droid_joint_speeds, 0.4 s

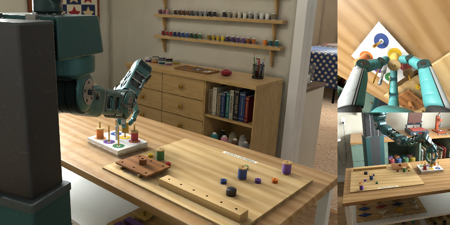R joints -11 65 48 41 -95 115, 665 197 931, 5 6 -100, -7 -100 -7, 25, tips 0 -20 152, 19 11 152, -18 10 152. Torso joints 566. Base. Camera -633 -582 1404, 88 39 -27, 42 -91 2

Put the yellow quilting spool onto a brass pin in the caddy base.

[0.00, -0.05, -0.09, 0.00, 0.09, -0.11, 0.93, 0.000, -0.012, 0.004, 0.020, 0.007, 0.010, -0.018, 0.005, 0.008, 0.000, 0.000, 0.000, 0.000]
